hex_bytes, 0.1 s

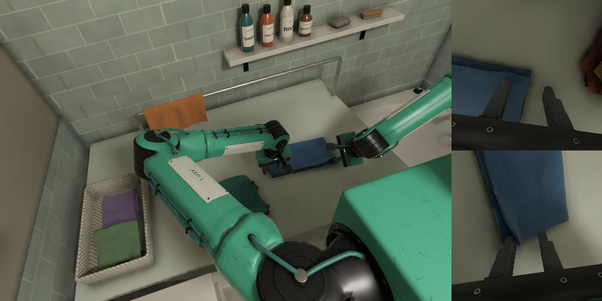R 315 782 639, -19 82 54, -12 -56 82, 32. L 72 784 591, -2 99 13, -98 0 -19, 46. Base. Camera 820, -10 74 67, 99 13 0

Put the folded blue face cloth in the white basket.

7F47F379283B8047E5ACE7FE8027987FD83B7F38E7800800800
